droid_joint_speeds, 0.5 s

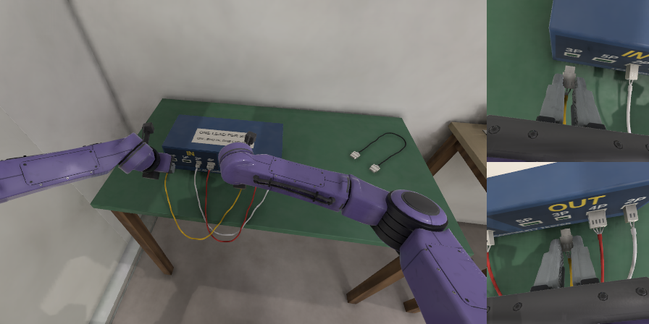R joints 74 11 96 88 -104 -104 -68, 566 38 62, 52 -3 -85, -6 -100 0, 15. L joints 107 63 59 110 50 58 38, 580 281 63, 53 -4 -85, -8 -100 0, 15. Torso joints 676. Base. Camera 128 6 611, 67 5 -74, 8 -100 0

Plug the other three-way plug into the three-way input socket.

[-0.01, -0.07, 0.05, -0.22, -0.05, 0.10, -0.18, 1.00, -0.04, -0.09, 0.02, -0.13, 0.05, -0.05, 0.00, 1.00, 0.002, 0.000, 0.000, 0.000]
